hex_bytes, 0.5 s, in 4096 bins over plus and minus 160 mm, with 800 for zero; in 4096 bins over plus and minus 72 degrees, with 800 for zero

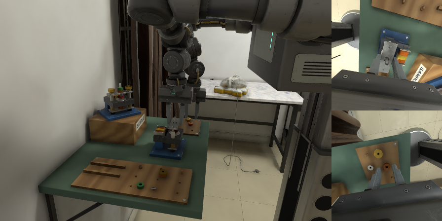R 117 380 965, 0 100 0, 99 0 -14, 31. L 38 322 766, 0 100 0, -98 0 20, 32. Base. Camera 435, 1 35 94, 100 -2 0

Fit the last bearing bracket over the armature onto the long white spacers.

800800800800800800B6E7FF802876800800800CB8800800800
